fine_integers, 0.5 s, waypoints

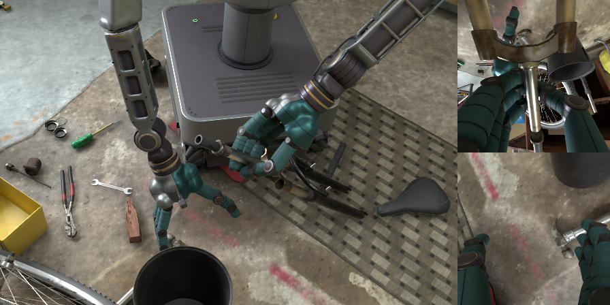R 589 -262 100, 36 33 -87, 18 -94 -29, 202, tips 0 -120 231, 37 118 234, 0 117 234, -37 117 234. L 611 -146 401, 17 -65 -74, 98 15 10, 0, tips 0 10 231, 37 -6 235, 0 -12 235, -37 -1 232. Camera 1372 -420 1402, -62 18 -76, 20 98 7
58871,-26237,10000,-27573,-1750,-5630,20170,0,-12012,23144,3685,11758,23426,0,11671,23447,-3685,11699,23417,61085,-14613,40117,16478,18413,-5301,0,0,1046,23062,3685,-584,23450,0,-1222,23512,-3685,-76,23163

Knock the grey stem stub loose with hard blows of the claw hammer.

59019,-26308,9138,-27737,-1675,-5665,20170,0,-11997,23154,3685,11720,23440,0,11664,23453,-3685,11661,23431,61065,-14464,40458,16567,18409,-5278,24,0,-470,22318,3685,328,23048,0,-43,23023,-3685,327,22964
